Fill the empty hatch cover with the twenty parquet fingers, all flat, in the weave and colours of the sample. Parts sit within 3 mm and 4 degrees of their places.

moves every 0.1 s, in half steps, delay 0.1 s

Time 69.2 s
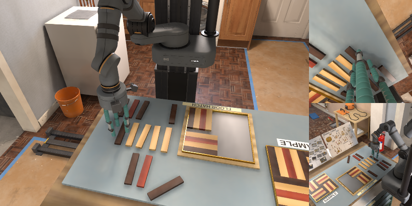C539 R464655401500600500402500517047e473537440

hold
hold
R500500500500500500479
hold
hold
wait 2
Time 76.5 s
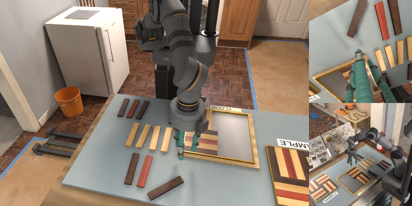C539 R525647367500600500400500495050e510545417

R465500452499562502500
R464500451497562501500
R464500451497560501500
R464500451499560502500
R466504450500560500500
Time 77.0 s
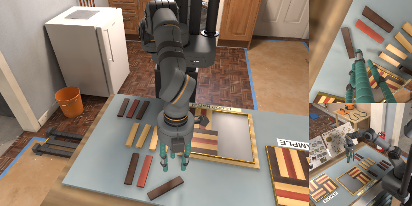C539 R515647354500600500414500551050e507551408

R467506453497560501500
R473508465497550501500
R483510476499536502500
R492506487499520502500
hold
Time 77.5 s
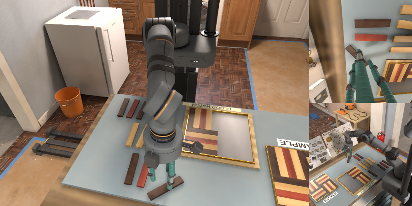C539 R507649343500600501449500586050e505561400

hold
R500500500
R501504498
R504518501500498500500
R507530500
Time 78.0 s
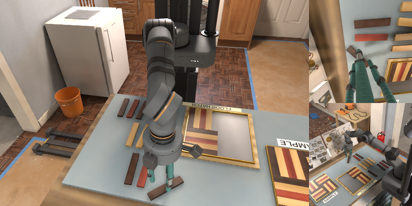C539 R507650342500600500452500588050e505561399

R504532501500498500500
R503524499
R500514500
hold
R500500500
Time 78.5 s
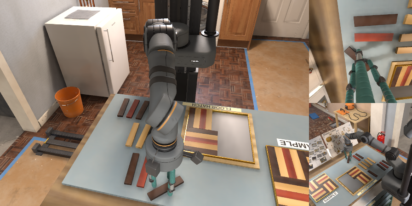C539 R508656342500600500451500587050e506564398

R500500500498500499476
hold
hold
R500500500
hold
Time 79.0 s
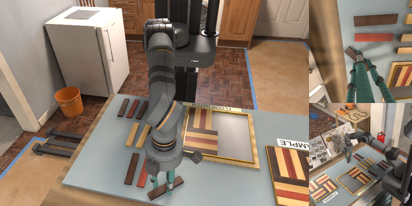C539 R508656342500600499451501587038e505564399

hold
hold
hold
hold
hold
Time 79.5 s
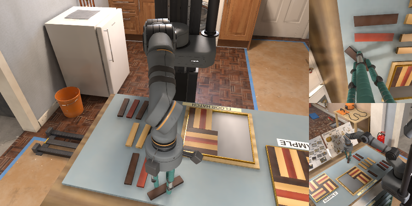C539 R508656342500600499451501587035e505564399

R503484502
R508466506502498501500
R527464514502488501500e513478513
R552472523500478500500
R574478534500474500500
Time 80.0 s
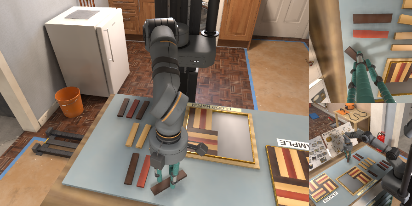C539 R511651344500600500447500585035e507560401

R587484543500474500500
R595492546502474501500
R595498546503472499500
R596502544501472498500
R596500544501474498500
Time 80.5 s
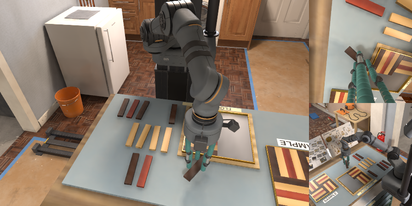C539 R537648357499600499426500567035e519551408

R595500546501474498500
R593500545500474500500
R595500546500474500500
R596500544501474498500
R593504545503474499500e552508519
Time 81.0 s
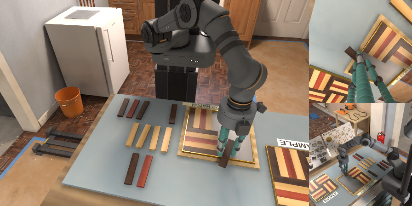C539 R563648369500600499411500546035e534548415

R590506542500474500500
R572510533500472500500
R550512522501474498500
R524510511501486498500
hold
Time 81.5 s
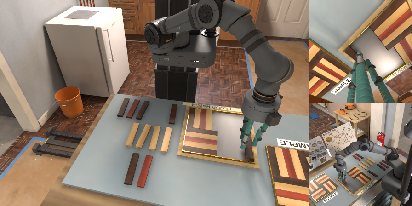C539 R583650379500600500403500523035e547550418

R499500502
hold
R500502500
R500512500500498500500
R501520503
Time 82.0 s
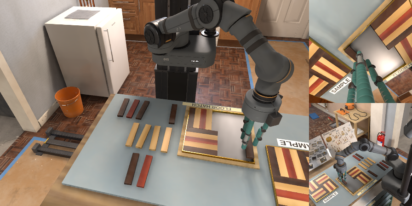C539 R583651379500600500403500523035e547550419

R502518501
R503512499
R505506493
R506502487
hold
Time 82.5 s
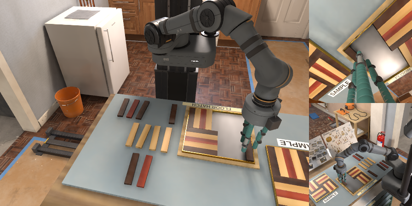C539 R584654378500600500402500522035e548553418

hold
R502500497
R501500498498500499511
hold
R501500498
hold
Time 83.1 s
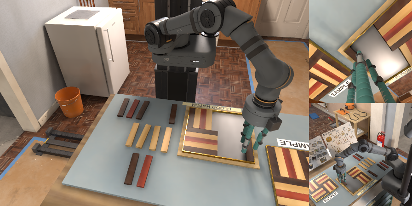C539 R584654378500600500403500522041e549553417

R499498502
R496486502
R491472503
R469472506
R444480510
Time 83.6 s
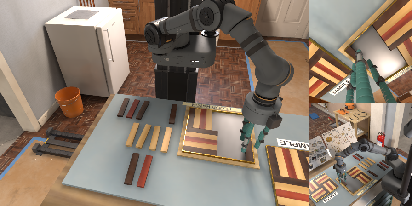C539 R583651378500600500403500522047e547551418

R418486517
R400490521502498501500
R395494522
R395498522
R395500522
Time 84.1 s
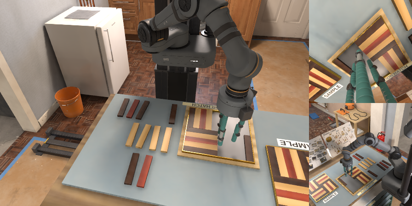C539 R560648383500600499402500521047e531542424

R393500521
R395500522502498501500e433488524
R396500521
R396500521
R393500521
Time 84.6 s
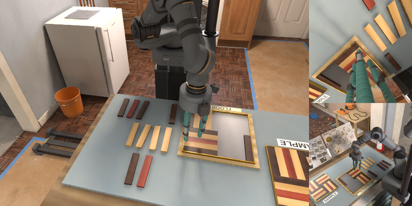C539 R531648388500600499402500520047e512537431

R395500522
R395500522500500500500
R395500522500498500500
R393500521
R394502520
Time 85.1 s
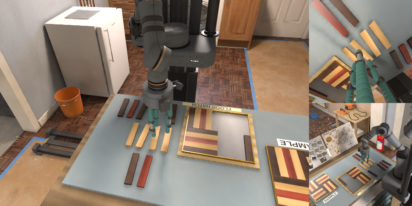C539 R501648394500600499402501520047e494533437

R400506519
R421508516
R446510511
R472506505
hold
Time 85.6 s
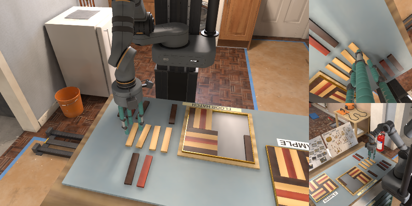C539 R478649398500600499402501519047e481534441

hold
hold
R502500501500498500500
R500504500
R497518501
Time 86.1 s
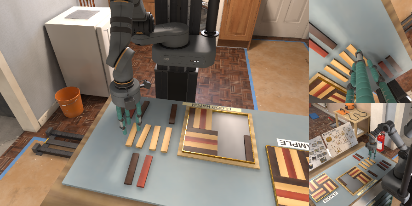C539 R477649399500600499402500519047e480534441

R493532500e493522493
R494532501
R497524501
R500512500
R500504500
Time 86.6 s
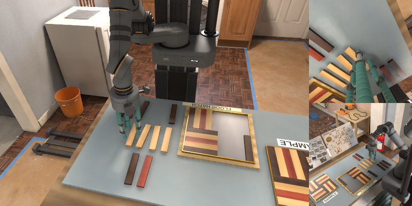C539 R476656399500600500402500519047e479538438

hold
R500500500
R500500500502500501479
hold
R501500498500500500500
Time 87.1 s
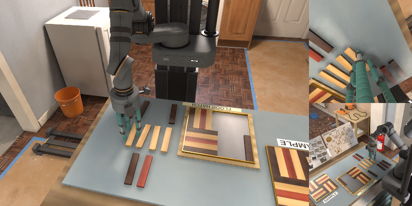C539 R476657399500600500402500519047e479539438

hold
hold
hold
hold
hold
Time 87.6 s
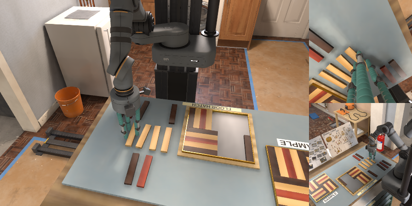C539 R476657398500600500402500519036e479539438

hold
hold
R503482499
R508466498
R529464496
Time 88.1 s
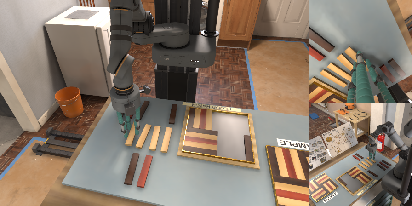C539 R476655398500600500402500519035e480538439

R553472490
R578482486
R593488484500502500500
R600492481
R600496481
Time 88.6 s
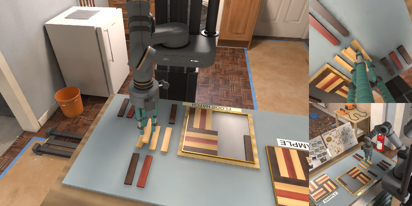C539 R495648395499600500402499520035e489533439

R598500480
R600502481
R600500481500502500500e557516484
R600500481
R600500481
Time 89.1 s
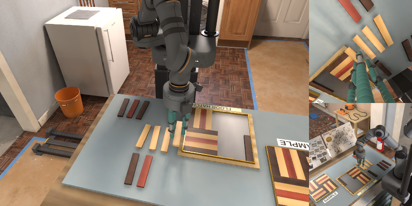C539 R523648390499600500402499521035e506535433

R598502480
R598500480
R600500481499502497500
R600500481
R600502481
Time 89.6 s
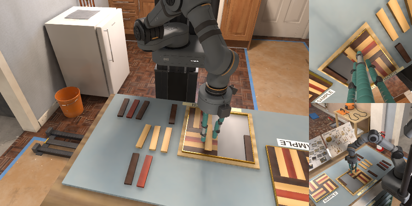C539 R551648386500600501402500522035e523540427

R598504480
R596506481
R575510486
R552512492498502499500
R525508495
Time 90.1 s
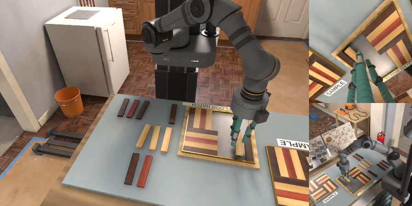C539 R575650381500600501402499522035e541546421

hold
hold
hold
R498510499
R498520499
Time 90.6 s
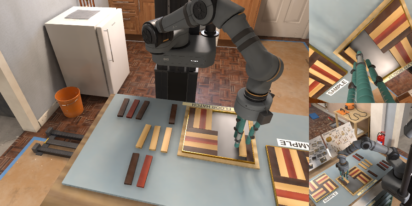C539 R577651381500600500402500522035e543548420

R499520497
R499512497
R505504493
R507502490
R506502492
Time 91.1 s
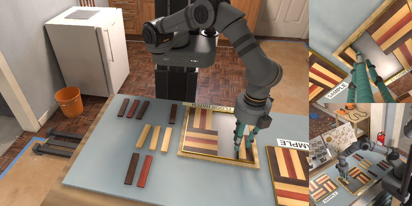C539 R578654380500600500403500522035e544550419

hold
hold
R501500498
R500500500497500501511
hold
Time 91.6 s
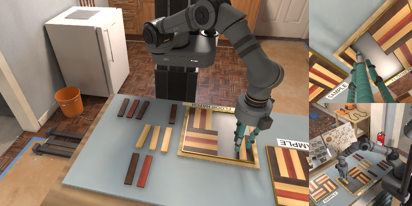C539 R578654380500600500403500522035e545551418

R500500500500500500500
hold
R500498500500500500497
R499484502
R492472504
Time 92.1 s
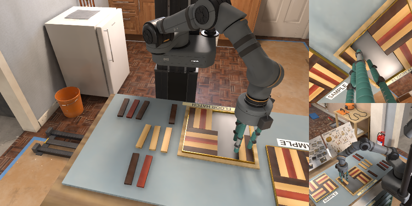C539 R578654379500600500403500522044e545551418

R473472518
R450480531
R427486542e445470535
R413490552e434468542
R408494556e432464546
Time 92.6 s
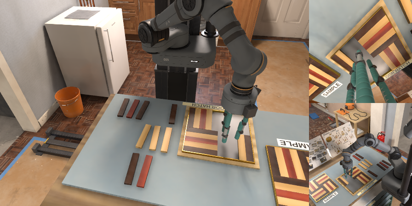C539 R565648387500600499403500522044e536543425

R407498557e436466543
R407500557e436474543
R408500556e440474541
R408500556
R408500556
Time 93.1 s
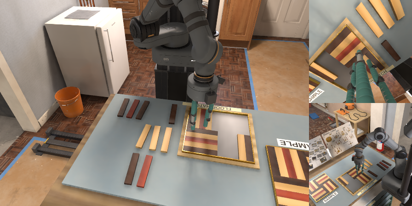C539 R539648402500600499403500522044e518534438

R408500556
R408500556503502499500
R408500556
R408500556
R408500556
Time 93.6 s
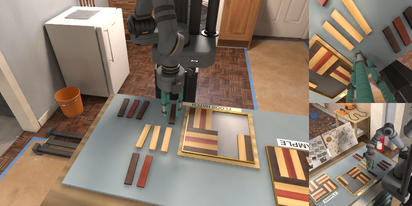C539 R513648418501600499403501523044e502527450

R407500557
R407500557
R407500555
R408502556e449496545
R412504554e452500545
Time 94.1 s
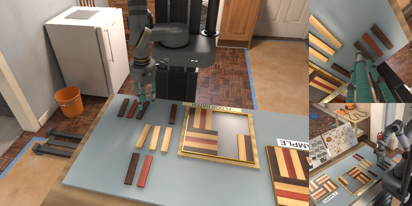C539 R487648433501600499403501523044e487523462

R429508543
R452510528501502503500
R478508511
hold
hold
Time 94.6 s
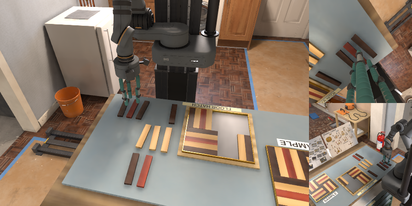C539 R473650441500600499403500524044e478524469

R502516501
R501532503
R501532503
R502524501
R502512501
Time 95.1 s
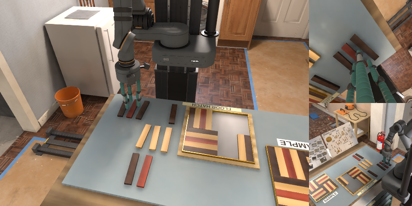C539 R473655441499600500403500524044e477527465

R500504500
hold
hold
R500500500501500498482
hold
hold
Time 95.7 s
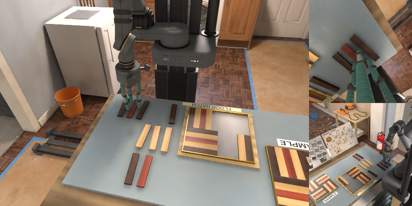C539 R474657442500600500403500524044e477528464

R500500500
hold
hold
hold
hold
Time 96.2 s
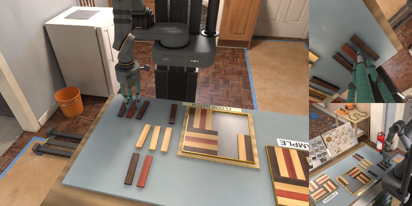C539 R474657441500600500403500524037e477528464

hold
hold
hold
hold
R503482499
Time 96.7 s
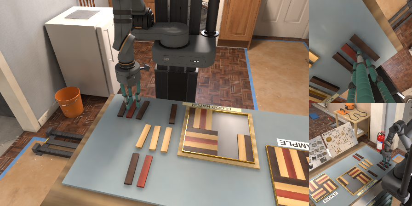C539 R474657441500600500403500524035e477528464

R508466496
R526466484
R545472473
R567478459
R582486452
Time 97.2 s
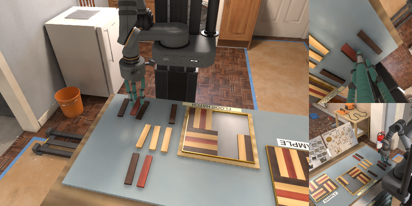C539 R481649437500600500403500524035e481524466

R586494450500500500500
R587498448
R588500449
R588500449498498499500
R586500450e547516467
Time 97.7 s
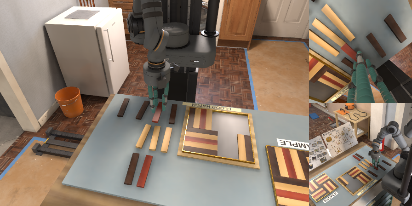C539 R505648424499600501403499524035e495525456

R586500450e547520467
R587500451
R588502449
R587502448
R587500448
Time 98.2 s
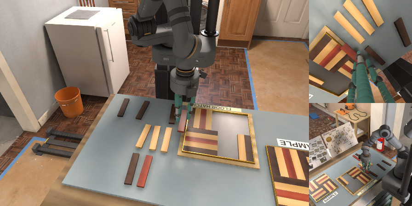C539 R530648410500600501403499523035e509530445

R586500450
R586500450
R587500448498498499500
R588500449
R587504451
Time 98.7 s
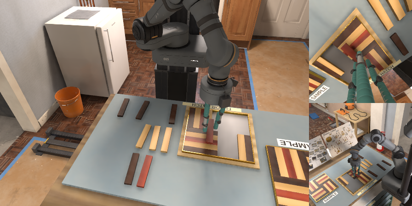C539 R554648396500600501403500523035e525536433

R583508450
R566512460
R544512475
R521508488
hold
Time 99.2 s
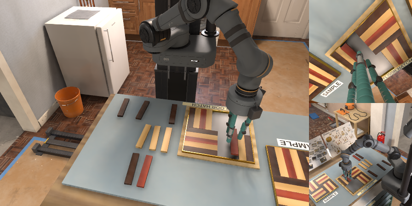C539 R572650386500600501403499523035e539544424

hold
hold
R500510500
R498520499
R498520499e499520497
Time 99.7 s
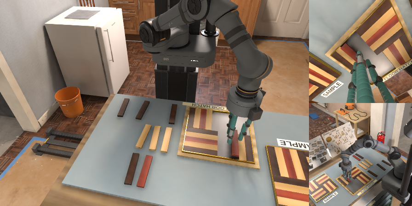C539 R572652386500600500403500523035e540545423

R501512498e502512497
R503506495e503508495
R508502488
R506502492
hold
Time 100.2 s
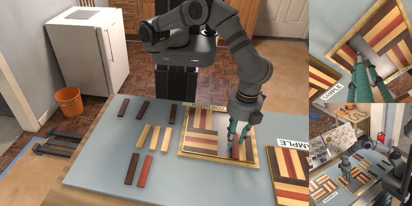C539 R573654385500600501403500523035e540548422

hold
R501500498
R500500500499500502511
hold
hold
hold
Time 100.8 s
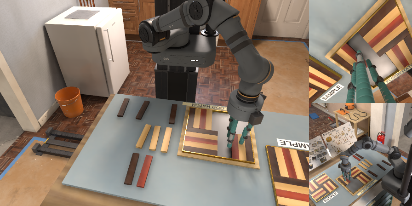C539 R573654385499600500403499522044e541549422

R500498500
R497484501
R492472502
R468472505
R441480508500502500500
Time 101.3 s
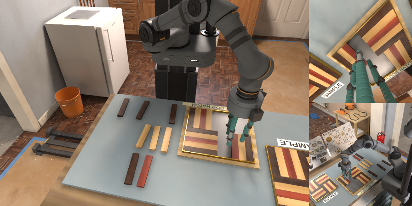C539 R572651385499600500403499522047e540546423

R414486512
R397490516501502498500
R393494518
R391498517502502501500
R392500516502504501500
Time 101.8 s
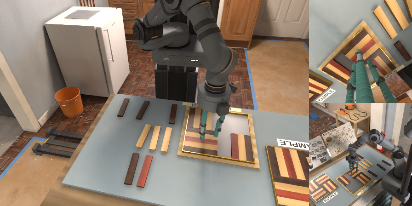C539 R546647388500600500403500524047e523539428

R392500516
R391500517
R392498516502502501500e434492525
R392500516502504501500
R391500517
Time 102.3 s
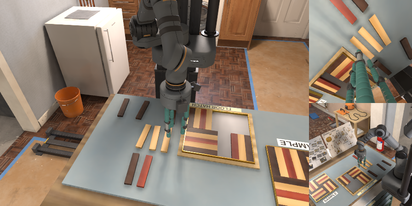C539 R516647392500600500404500526047e504535434

R392502516499502502500
R395506515499502502500
R417508511500504500500
R444510508
R473506504
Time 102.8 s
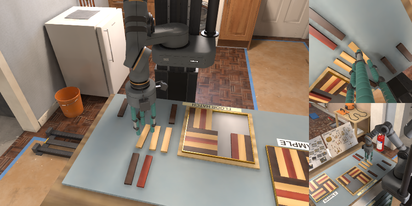C539 R489649396501600500404501529047e488534439

R494502501501500503500
hold
hold
R500518500
R500534500
